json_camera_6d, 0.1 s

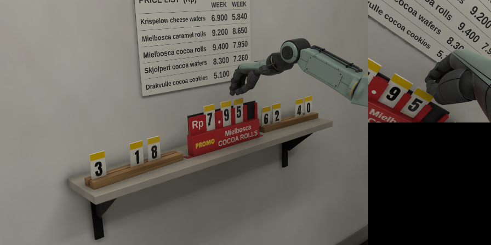R 199 -90 1436, -21 81 54, -53 -56 64, 2, tips 26 77 137, 29 97 153, 5 100 150, -16 101 145. Base. Camera 428, -6 -97 -23
{"arm": {"position": [0.199, -0.090, 1.436], "rotation": [-0.823, 0.149, -0.548, -0.526, -0.562, 0.638], "gripper": 0.002, "thumb": [0.026, 0.077, 0.137], "index": [0.029, 0.097, 0.153], "middle": [0.005, 0.100, 0.150], "ring": [-0.016, 0.101, 0.145]}, "base": [0.000, 0.000, 0.000]}

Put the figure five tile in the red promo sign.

{"arm": {"position": [0.221, -0.110, 1.448], "rotation": [-0.823, 0.152, -0.547, -0.525, -0.569, 0.632], "gripper": 0.010, "thumb": [0.025, 0.069, 0.140], "index": [0.028, 0.101, 0.152], "middle": [0.005, 0.099, 0.150], "ring": [-0.016, 0.101, 0.145]}, "base": [0.000, 0.000, 0.000]}
